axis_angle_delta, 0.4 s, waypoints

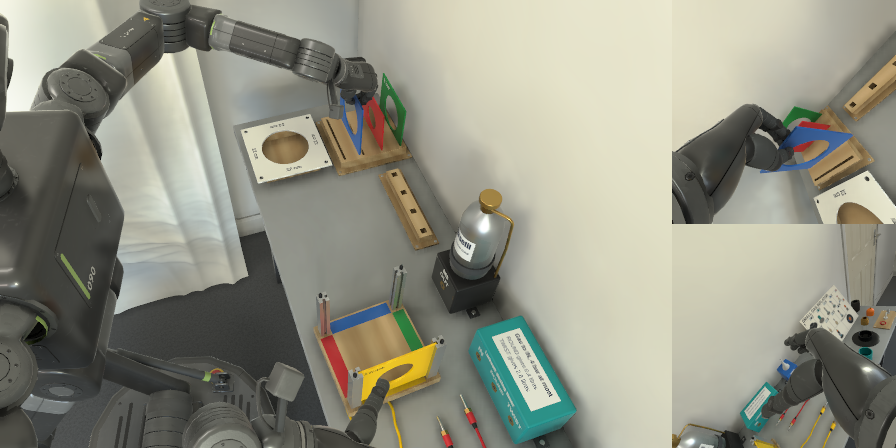R 499 -283 471, 67 57 -48, 66 -75 1, 96, tips 15 -12 123, 21 106 124, 4 106 125, -13 107 122, -28 104 102. L 487 524 225, -7 40 -91, -97 -24 -3, 0, tips 15 -38 124, 24 -52 125, 7 -53 125, -10 -40 59, -21 -40 54. Base. Camera 399 -489 1130, 2 59 -80, 100 -4 0

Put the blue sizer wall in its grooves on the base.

right position: 0.0 0.0 0.0; rotation: 1.00 0.01 0.07 0.1
left position: -1.0 -6.7 3.7; rotation: 0.02 -0.29 -0.96 13.2; thumb: 0.2 -1.4 -0.5; index: -0.2 0.6 -0.2; middle: -0.1 0.8 -0.4; ring: 0.0 -0.2 -0.3; little: 0.0 -0.2 -0.3
base: 0.0 0.0 0.0
